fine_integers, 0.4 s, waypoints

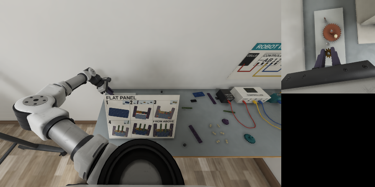R 763 231 90, 7 -43 -90, -99 -16 0, 18. Base. Camera 248 0 685, 65 0 -76, 0 -100 0
76349,23062,9021,21347,-18194,4982,1795,0,0,0

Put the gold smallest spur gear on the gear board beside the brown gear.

76641,22077,8936,21407,-18154,4992,0,-5,-13,1
